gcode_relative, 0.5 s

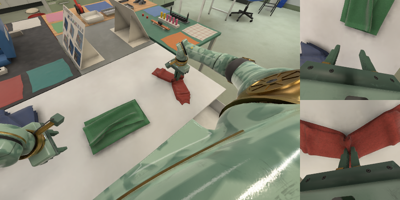R 449 -531 851, 0 -1 -100, 100 1 0, 7. L 410 137 971, 34 -8 -94, -94 0 -34, 56. Base. Head -38 55. Camera 107 -45 1414, 45 -35 -82, -61 -79 0

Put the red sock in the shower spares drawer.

T1 G91 G1 X0.1 Y4.8 Z55.4 A0.0 B0.0 C0.0 S5.2
